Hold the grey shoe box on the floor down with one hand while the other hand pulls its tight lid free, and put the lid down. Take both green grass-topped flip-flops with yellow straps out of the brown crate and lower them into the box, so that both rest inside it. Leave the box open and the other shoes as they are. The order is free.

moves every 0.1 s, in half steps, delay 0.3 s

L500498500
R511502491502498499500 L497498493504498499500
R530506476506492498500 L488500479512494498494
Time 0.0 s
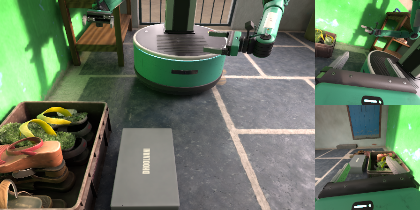C538 R436572489513508401402489486110e483531609 L556577462407507535533478592110e646546523

R552510456509486498500 L480500462520488497500
R569512442513482497500 L473502447528484493496
R580514434516480498500 L471502438532482492500
R584516433517478496500 L470502437532482492496
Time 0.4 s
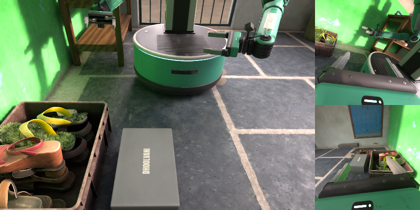C538 R442573484518511402402491481110e480532609 L554577458405505532529470591104e644547521

R584516433517478496500 L470502440532480492500
R583516434517478496500 L468500438532480492496
R583516434516480498500 L471502438533480494500
R500500500500500500500 L500498500500500500500
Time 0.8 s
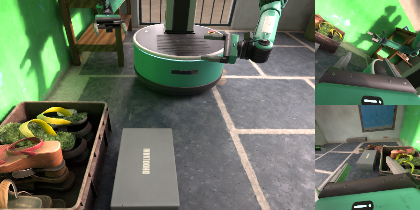C538 R459576470533521408406497466110e465534605 L548578445402504521516448584096e638548515

hold
R500498500
L498498501
hold
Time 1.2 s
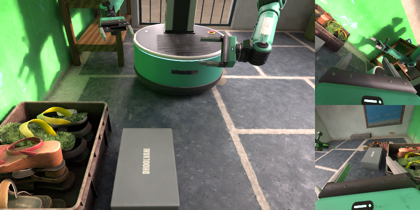C538 R463578467536524410407499463110e461535603 L547578442402504517512442581092e637548513

R498500501
Re512504498 L498498501
R500498500e522506498
R500498500e527508496
Re520506497
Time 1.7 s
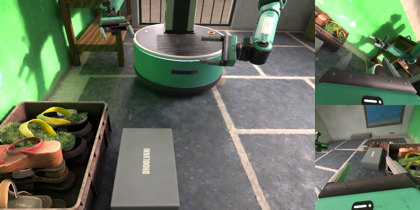C538 R463578467536524410407499463110e462535603 L547578442402504517512443581092e637548513

hold
hold
hold
R504500499 L499498498500500500474
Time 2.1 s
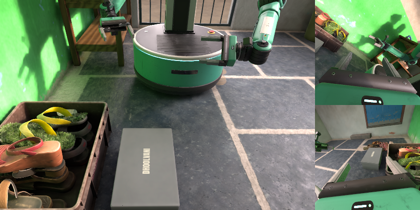C538 R463578467536524410407499463110e466537602 L546578442402504517512443581092e637548513

R522502493 L494500487506496498500
R545504482 L488500472515492496500
R572506471 L479502455525486496500
R592510465 L473502444529482495500
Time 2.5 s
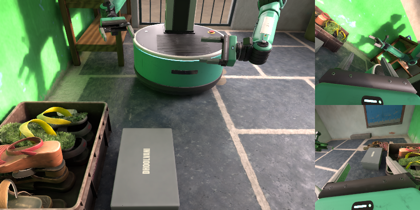C538 R466578465536524410407499463110e466537602 L546578440401504516510440580066e636548513

R601512460 L470502440532482492500
R600512459502498499500 L471504438532482492500
R598512453504494499500e529530456 L471504438532480492500
R593514446509488498500e531534442 L473504440532480492500
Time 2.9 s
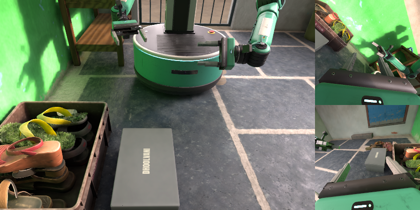C538 R482580459535524410407499463110e473541597 L541579430400506507501426568066e632547507

R585514437513480497500e531540424 L473502440532482492500
R576516432520474497500e524542409 L471504438533482494500
R562516430523472497500 L471504438532480492500
R550514432525470496500 L473504440532480492500
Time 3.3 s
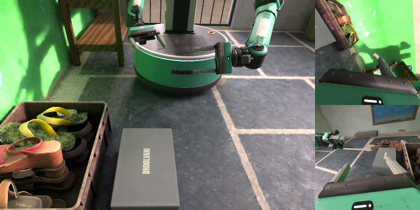C538 R502583447543528414410502456110e479548585 L535580417401510496489413548066e626546500

R543512435523470494500 L474504442532482492500
R541510436522470495500 L473504440532482492500
R540510438522468495500 L474504439532480492500
R537510440522470495500 L474504442532480492500
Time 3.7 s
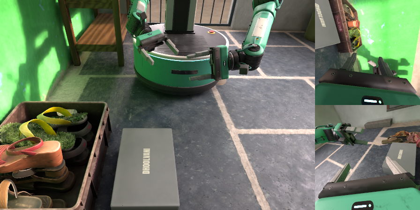C538 R513587433560539430421514440110e479556563 L529581405402517486480405523066e621543492

R528508449520474497500 L478504451526484494500
R523504464513482497500 L484502464519488495500
R512500480507490499500 L492500481510494497500
hold
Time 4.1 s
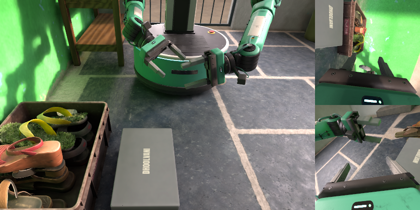C538 R521589420574546451436527428110e474558540 L524583393406525478475403499066e614538484

hold
hold
hold
hold
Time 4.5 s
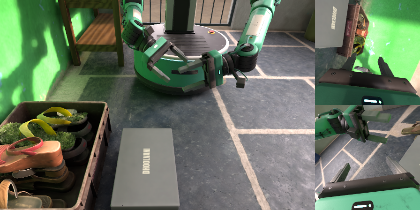C538 R523589418576547456439529426110e473558534 L523583390407527477473404494066e613537482

hold
L500496503
R500498500
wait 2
Re478498495
Re447496491
Re425492486
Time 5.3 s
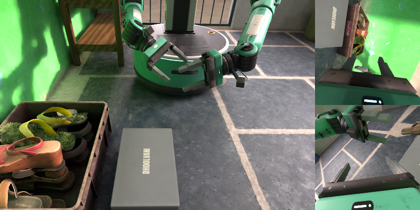C538 R522589418576547456439529426110e473558534 L523583390407527477473404494066e613537482

Re418486481
R501498502e420482477
Re422478473
Re428476471
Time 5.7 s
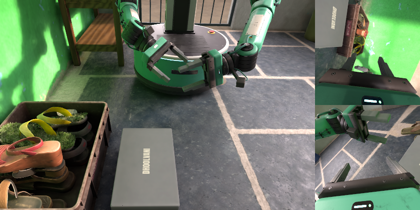C538 R523589417576547456439529426110e460556532 L523583390407527477473404494066e613537482

R498498501e451482477
Re478492489
hold
hold
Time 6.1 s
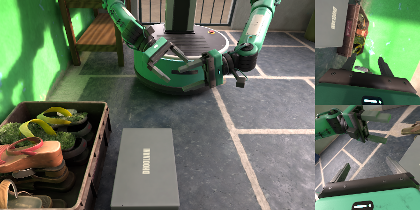C538 R522590417576547456439529426110e446552527 L523583390407527477473404494066e613537482

R501500502
R501506502e502506499 L501504502e497506500
R501514502e502516499 L501514502e497516500
R500522500e500526497 L500524500e497526500
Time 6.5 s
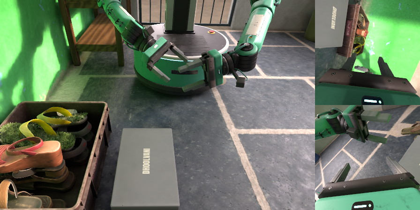C538 R523590418576547456439529426110e445552527 L523583390407527477473404494066e613537482

R500530500e502534499 L500530500e497534500
R498540501e502540499 L500538500e497540500
R500548503e503544498 L500548503e494544499
R500552500e503546498 L498552501e492544499
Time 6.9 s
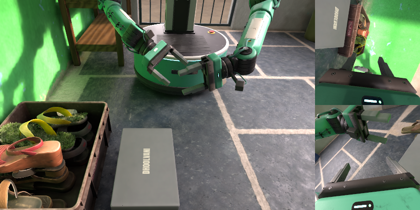C538 R523594417576547456439529426110e445557527 L523588390407527477473404494066e613542482

R500548500e505546496 L500548500e493544498
R500546500e503546498 L502546499e496544498
R501544502e502546499 L503542500e499544498
R501542502e502544499 L501542502e500544500
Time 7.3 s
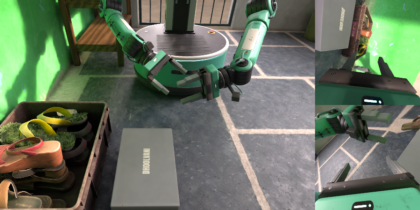C538 R522605418576547456439529426110e446566527 L523598390407527477473404494066e612551482

R501542502e502544499 L501542502e497544500
R500540500e500544497 L498540501e497544500
R500542500e500544497 L498542501e497544500
R500540500e500544497 L500540500e500544500
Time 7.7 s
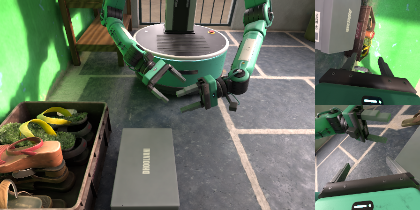C538 R522615418576547456439529426110e446575527 L523608390407527477473404494066e612560482

R501542502e502544499 L501542502e499544498
R500540500e502544499 L501540502e500542500
R500542500e502544499 L500542500e497542500
R500542500e500544497 L500540500e499544498
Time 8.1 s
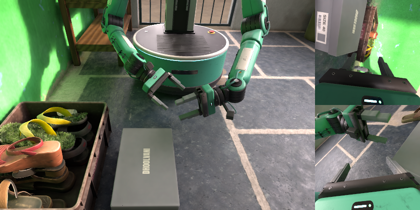C538 R523625418576547456439529426110e446584527 L523618390407527477473404494066e612570482

R501542502e502544499 L500542500e499544498
R500542500e502544499 L501542502e499544498
R500542500e502544499 L500542500e497544500
R500542500e500544497 L500540500e497544500
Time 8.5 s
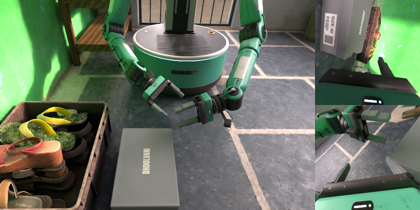C538 R523634418576547456439529426110e446594527 L523627390407527477473404494066e612579482

R500542500e502544499 L500542500e497544500
R500542500e502544499 L500542500e497544500
R500542500e502544499 L500542500e500544500
R501542502e500544500 L501540502e500544500
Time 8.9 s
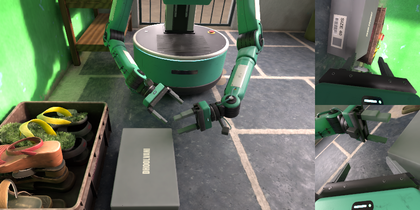C538 R523643417576547456439529426110e446603527 L523636390407527477473404494066e612588482

R498540501e500544500 L501540502e500544500
R498540501e500544500 L500540500e500544500
R500536500e499544498 L500536500e503544500
R501528502e498538497 L500526500e506540501
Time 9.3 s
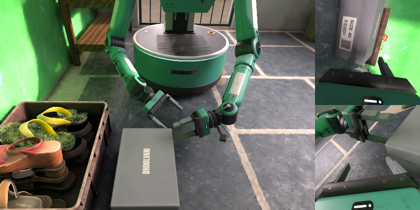C538 R523651418576547456439529426110e446612527 L523644390407527477473404494066e612597482

R500516500e499526498 L500518500e503526500
R500508500
hold
R500500500
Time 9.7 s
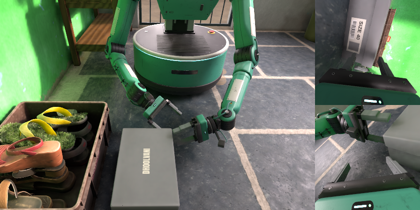C538 R522657418576547456439529426110e445620527 L523651390407527477473404494066e613605482

L500500503
hold
hold
R499498496 L490496497
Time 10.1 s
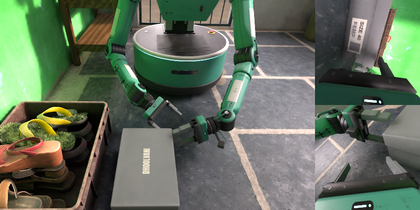C538 R523658418576547456439529426110e445620527 L523651390407527477473404494066e613605482

R498498491 L479490493
R497498487 L474488493
R497496487 L479494493502500499474
R497496487500498500500 L488500497
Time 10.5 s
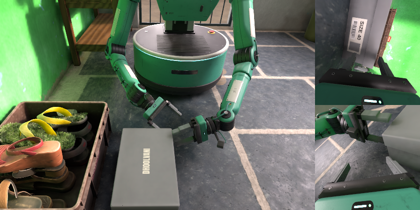C538 R522658417576547456439529426110e445620526 L521650390406527477473404494066e611605481

R497498487
R498498491
hold
hold
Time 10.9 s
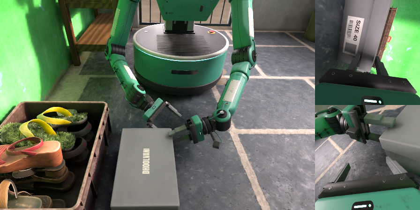C538 R522657414577547456440529426110e446619523 L518650389407528478473404493040e609604480

L500498500498500501472
hold
hold
L500498500500498500490
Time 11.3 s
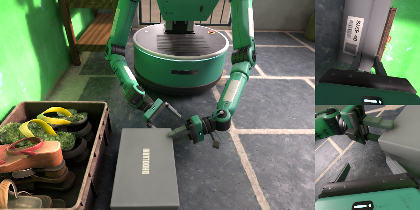C538 R522657414577547456440529426110e446619523 L518649389406527478473404494037e609604480

L500498500500498500490
L500498500500500500490
R500498497
R499498493
R501498492
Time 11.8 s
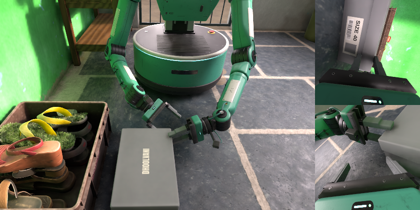C538 R522657414577547456440529426110e446619523 L518649389407527477473404494036e609604480

R501498492
R500498490
R501498489 L500498503
R500498490
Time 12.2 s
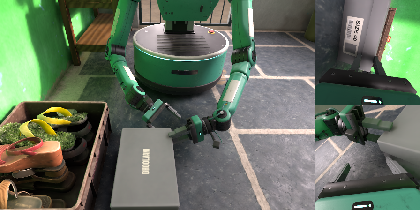C538 R522657412577547456440529426110e446619522 L518649389407527477473404494036e609604480

hold
hold
R501500492
R500502490
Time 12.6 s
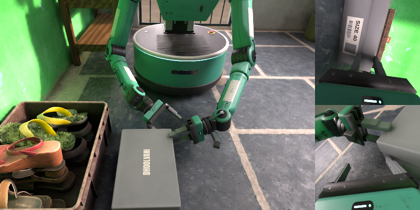C538 R522657411577547457440530426109e447619521 L518649388407527476473404494036e609604480

R500502490 L498496507
L496492508
R499504493 L496488508
L497488510
L498494507
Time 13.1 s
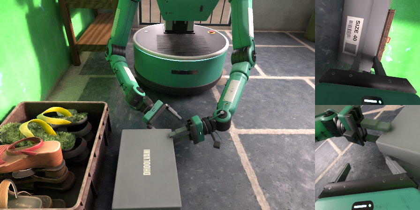C538 R522657411577547456440529426108e447619521 L518649388407527476473404494036e609604480

R500502497502500499500 L498496507
R501502507
R500500516 L498494507
R500500513 L498490507
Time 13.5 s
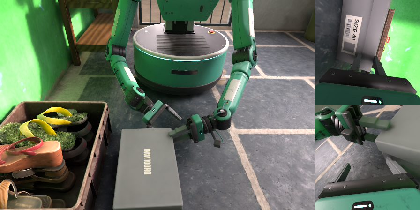C538 R522658410577547456440529426108e447619521 L518648388407528476473404494036e610604480

R499498506 L500484503
L500478500
L500470500
L500458500
